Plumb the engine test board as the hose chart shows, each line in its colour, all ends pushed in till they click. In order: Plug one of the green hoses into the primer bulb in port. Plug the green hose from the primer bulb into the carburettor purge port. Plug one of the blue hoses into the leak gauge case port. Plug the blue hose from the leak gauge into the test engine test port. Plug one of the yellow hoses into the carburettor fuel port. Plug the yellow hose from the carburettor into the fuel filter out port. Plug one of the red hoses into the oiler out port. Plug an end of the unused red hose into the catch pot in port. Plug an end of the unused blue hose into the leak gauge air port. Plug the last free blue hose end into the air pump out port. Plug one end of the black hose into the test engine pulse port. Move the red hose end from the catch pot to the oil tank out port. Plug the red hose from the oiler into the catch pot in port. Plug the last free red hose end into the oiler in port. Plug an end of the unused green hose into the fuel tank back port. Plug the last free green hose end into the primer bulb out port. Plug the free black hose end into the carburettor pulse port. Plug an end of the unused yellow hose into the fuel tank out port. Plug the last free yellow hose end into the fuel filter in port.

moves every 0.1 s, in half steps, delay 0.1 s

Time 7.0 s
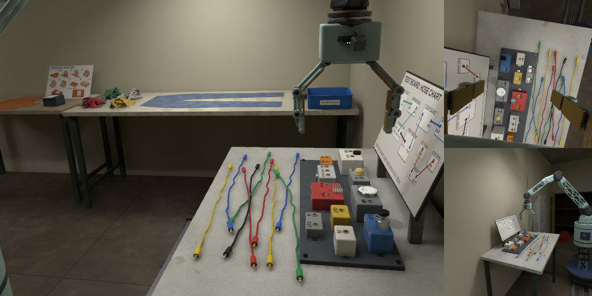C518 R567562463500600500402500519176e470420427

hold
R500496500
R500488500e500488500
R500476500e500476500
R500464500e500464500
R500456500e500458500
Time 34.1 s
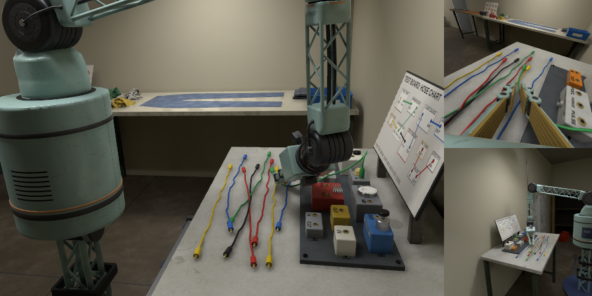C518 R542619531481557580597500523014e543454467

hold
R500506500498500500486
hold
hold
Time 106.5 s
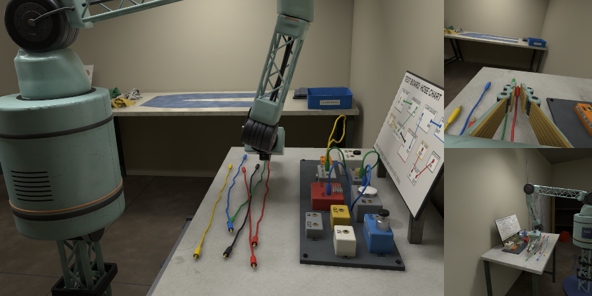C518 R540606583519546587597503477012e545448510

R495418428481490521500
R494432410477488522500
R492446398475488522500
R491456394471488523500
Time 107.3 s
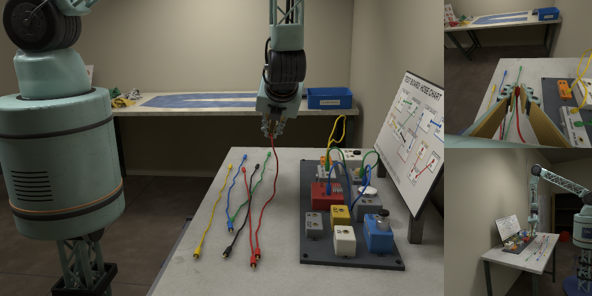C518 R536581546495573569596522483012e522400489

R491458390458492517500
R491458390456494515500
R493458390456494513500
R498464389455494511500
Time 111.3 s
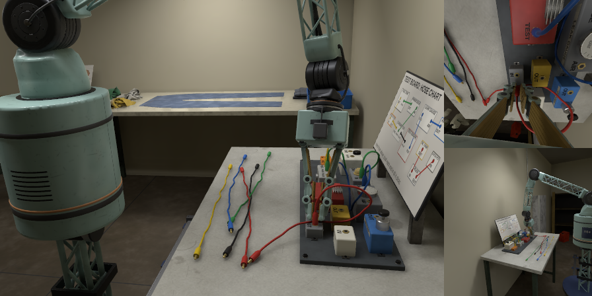C518 R551609459485590460593499464012e534419495

R498500500502500500510
hold
hold
R500500500
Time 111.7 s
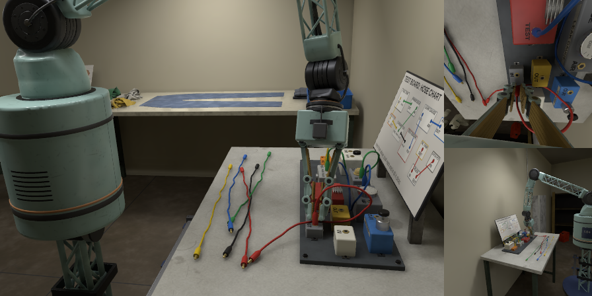C518 R551609459485591460593499464021e533418494

R502500500
R503492504
R504480510
R507460517
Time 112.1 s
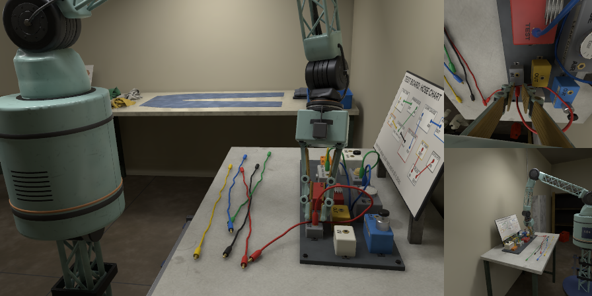C518 R551608459485591461593500464023e533417495

R508442523
R511420531
R509404531501500504500
R508400525504494510500
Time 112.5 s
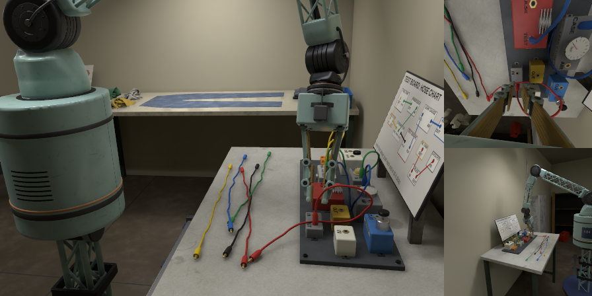C518 R553595465486591461593499464023e525404500

R505406517505486517500
R501426508506480523500
R500446500507476529503
R497462494507474531500
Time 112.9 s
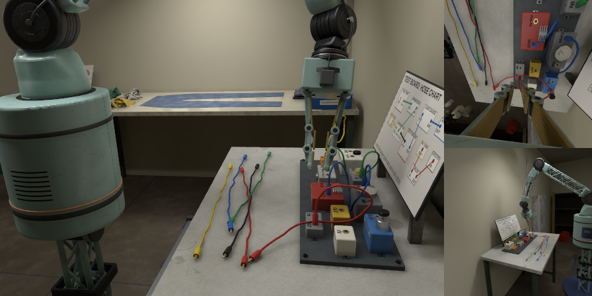C518 R554577468480590462596511475023e519394501

R495468493507472531508
R491470491507472531500
R488474488507472531505
R483480484507472529500
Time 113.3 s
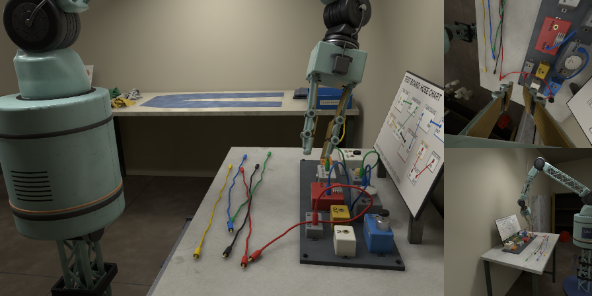C518 R553570467469587462595532496034e519395500

R477484483507472529505
R475488482507472529500
R474494480507472529505
R473498480507472529500
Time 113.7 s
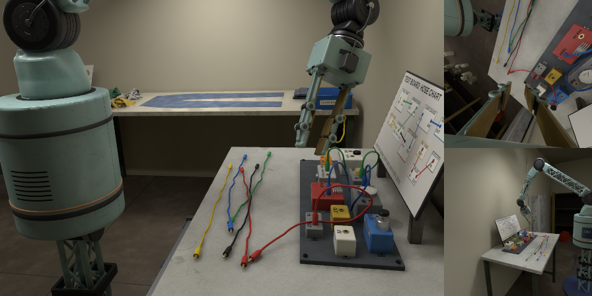C518 R548567463461583460585549518044e520396499

R473500480505472530504
R474504480505472530500
R474506480505472530500
R473508480507472529500
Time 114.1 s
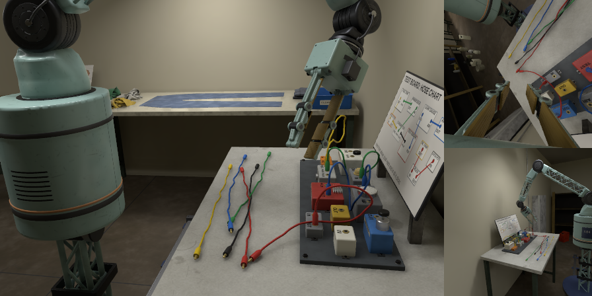C518 R542567459453576455568564537050e523401499

R473508482507472529500
R473506482506472527500
R473508482506472527503
R473510480504470528500
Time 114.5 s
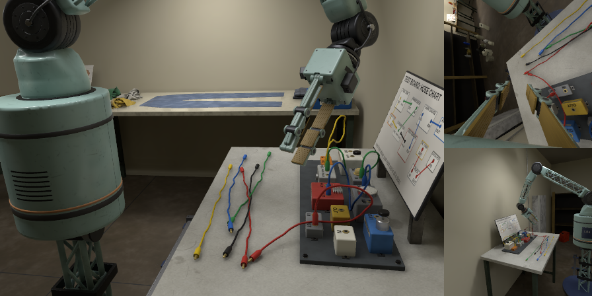C518 R537568455448569449545572552050e526406499

R473510482505470530500
R473508482507472529500
R473508482506472527500
R471508480506472527500
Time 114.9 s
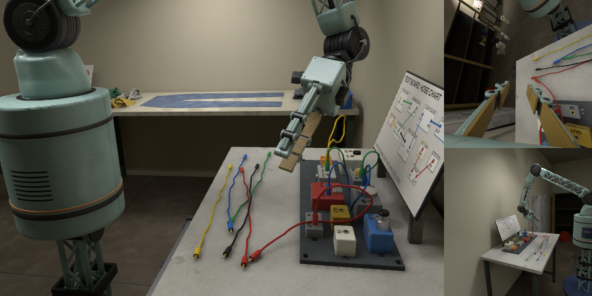C518 R531570451446561442518575563053e529411501

R471508482506470527500
R473510482506470527500
R471510482507472529500
R473512482506472527500
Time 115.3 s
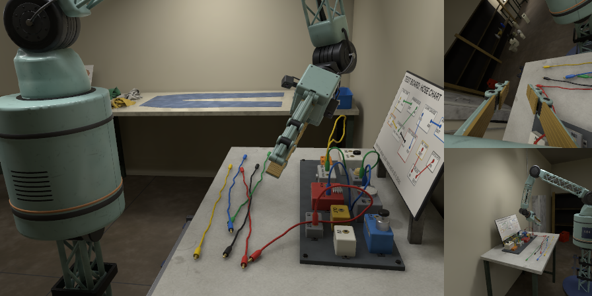C518 R525572447448554434490573568053e532415503

R473514482506472527500
R473516484506472527500
R473518486507470529500
R475520486506470527500
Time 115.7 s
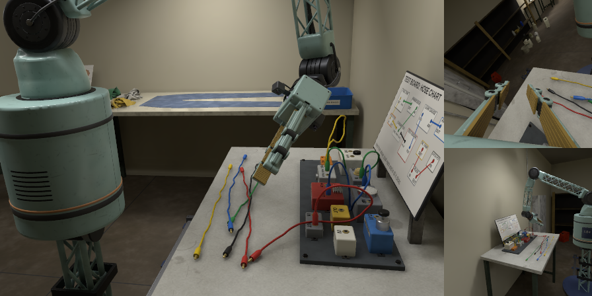C518 R520575443452548427462564567053e535420505

R475520486506472527500
R477524485508472527500
R478526487508472527500
R478526491508472527500
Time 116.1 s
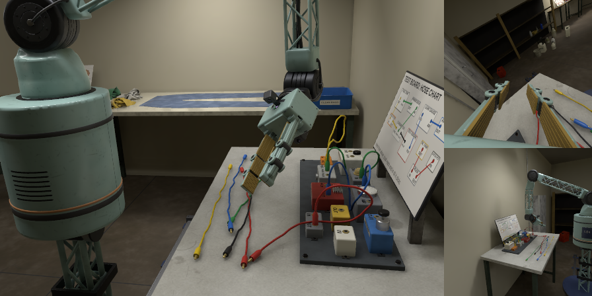C518 R515580440459543420437550560053e537426508

R482530491506472527500
R485532492506472527500
R487532492508472527500
R487532494508470527500
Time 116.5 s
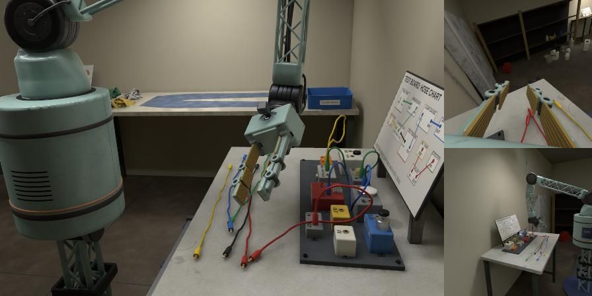C518 R511586438467540414418533547053e541435511

R489534496508470527500
R489538498508472527500
R491540497508474527500
R491546495508476523500
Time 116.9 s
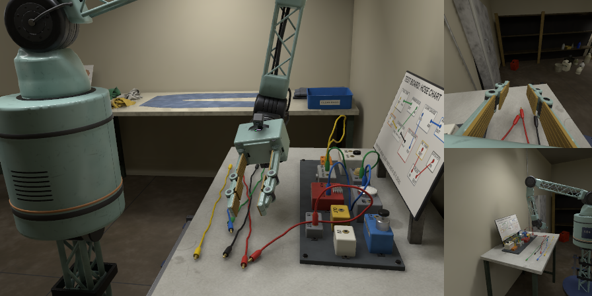C518 R509593437477539411405512530053e544444514

R491552495507480517500
R491556493506488511500
R491554493503494506500
R493542495
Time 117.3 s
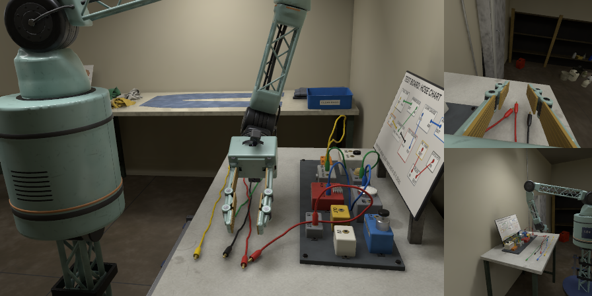C518 R507604436483540410402500519053e547457514

R496530499
R498514498
hold
R500500500
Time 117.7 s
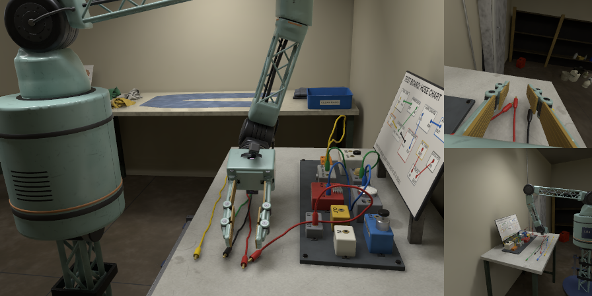C518 R506610436483540410402500518053e548461513

hold
hold
hold
R501502506504500499461
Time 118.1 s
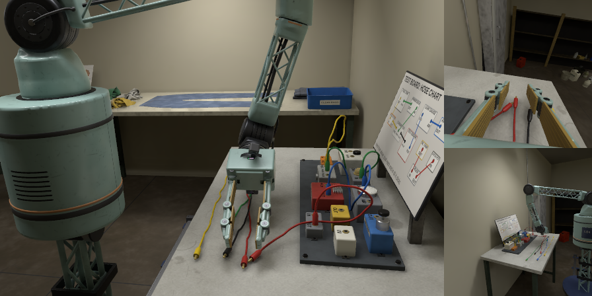C518 R506610436483541410402500518053e548460513

R502506514508500499500
R504510526514500498500
R508514535517500495500
R508520539523500494500
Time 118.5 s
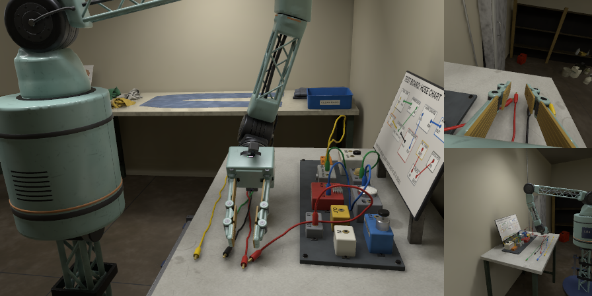C518 R507612440485548413402500517029e547456516

R508526535524500496500
R503532522518500499500
R502532510
R500526502
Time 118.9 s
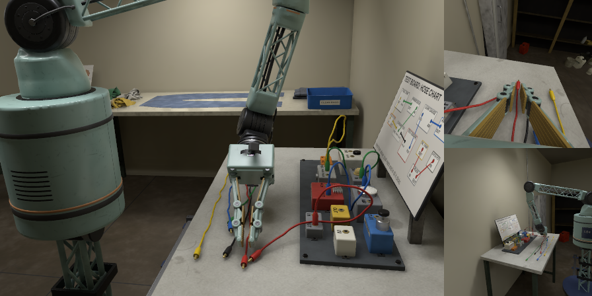C518 R508617446486557419401500517014e546455516

R500518500
R500510500
hold
hold
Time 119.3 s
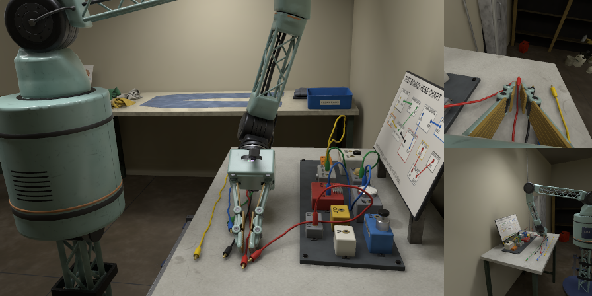C518 R508620446486557419402500517014e547457516

R500500500500500500493
R500500500500500500486
hold
hold
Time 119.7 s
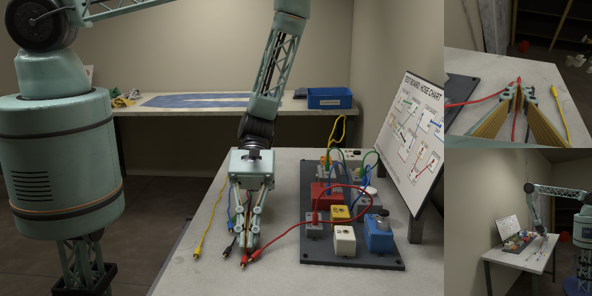C518 R508620446486557419402500517003e547457516

hold
hold
R500494500
R500484500
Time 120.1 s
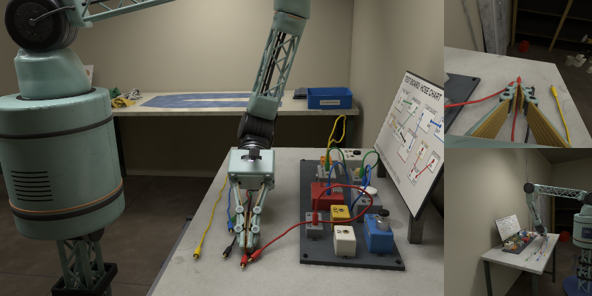C518 R508620446486557419402500517003e547456516

R496472501
R489464498
R475472494
R464490490
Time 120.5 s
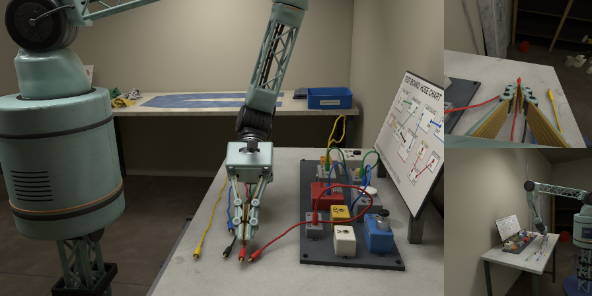C518 R506614445486558420401500517003e545450515

R468516489
R481532495
R492532499
R498522500500500500512
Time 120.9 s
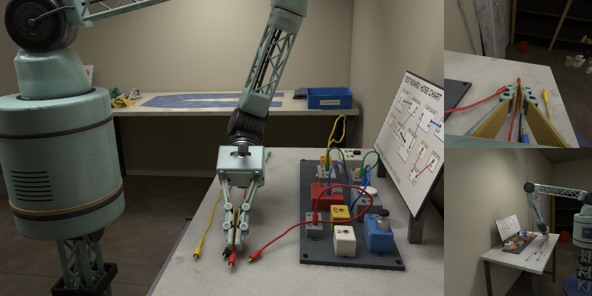C518 R501618444486557419402500517003e547457515

R500512500
hold
hold
R500498500
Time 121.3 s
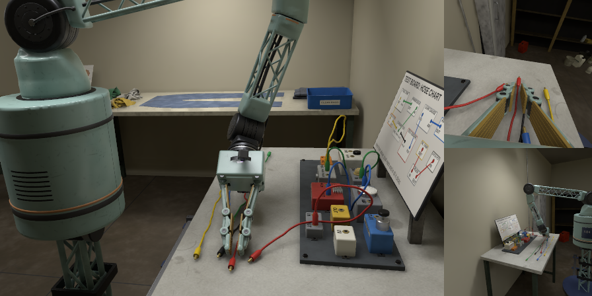C518 R501620444486557419402500517016e548458515

R500492500498500500500
R500480500494500501536
R499464494490500502500
R497452484484500503500
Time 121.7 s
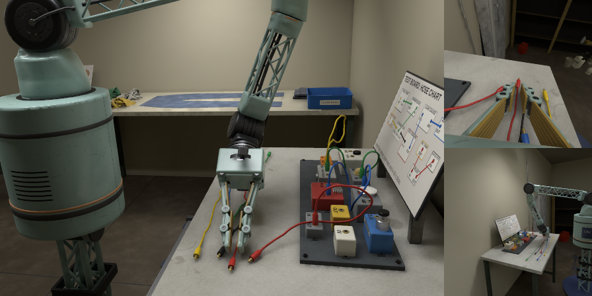C518 R501616443486554417401500517023e547457516

R497460466482500503500
R494476452480500503500
R495492454484500503500
R495498470488500502500
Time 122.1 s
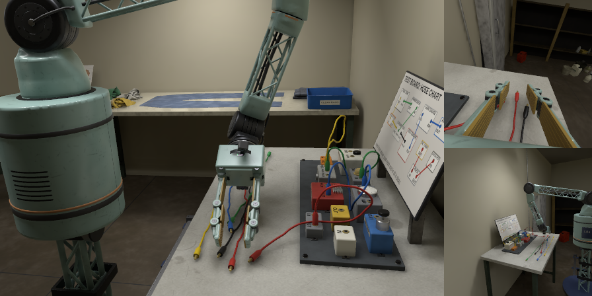C518 R500610435484545412402500518052e548459511

R498498488
hold
hold
hold
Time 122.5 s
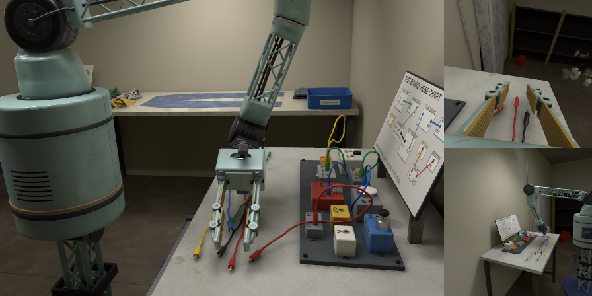C518 R500610434484543411402500518052e548461511

hold
hold
R498508500498500500470
R498516502
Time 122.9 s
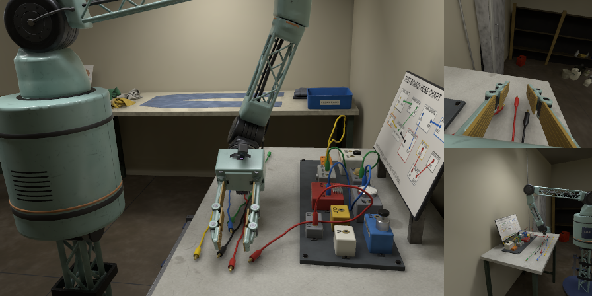C518 R500610434484542411402500518052e548462511

R499530504498502500500
R499536506
R499536504
R501530504
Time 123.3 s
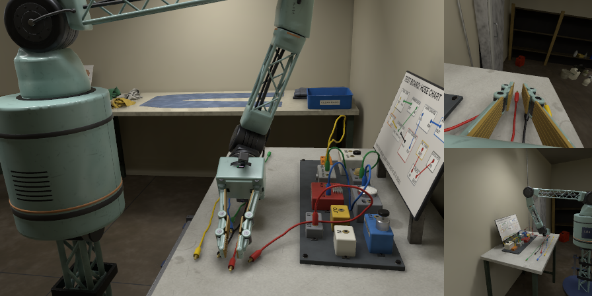C518 R499617435483541410402500519022e550470513

R500522502
R500516500
R500508500
hold
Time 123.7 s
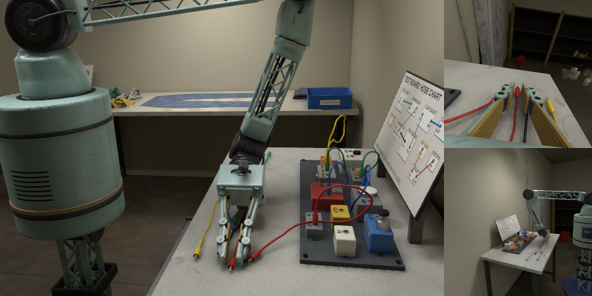C518 R499620435483541410402500519022e550473513

hold
R500500500500500500478
hold
hold
